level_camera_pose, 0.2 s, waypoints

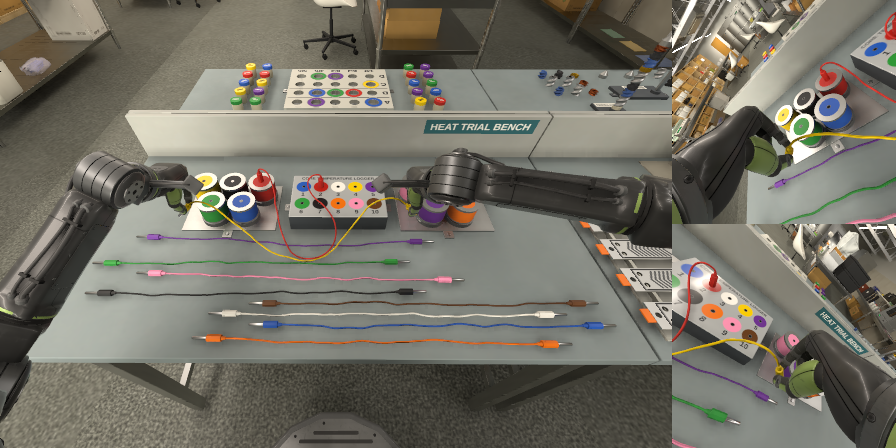R 165 476 445, 3 100 8, 2 -8 100, 2, tips 15 35 125, 16 59 126, 6 45 62, -10 43 56, -22 42 51. L -323 468 447, -9 99 12, 2 12 -99, 2, tips 11 -33 124, 17 -54 126, 6 -45 63, -10 -42 56, -22 -42 50. Base. Head 0 50. Camera 591, 0 77 64, 100 0 0
R541619361503600508502492600002t500500500i500500500m500500500r500500500l500500500 L419617362491599512502512401002t500500500i500500500m500500500r500500500l500500500 B500500500 E500500

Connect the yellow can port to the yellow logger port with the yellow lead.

R532617365487599509504492600000t500511497i502488497r499500500 L417615365503599512505512401000t506477492i503522490m500501500
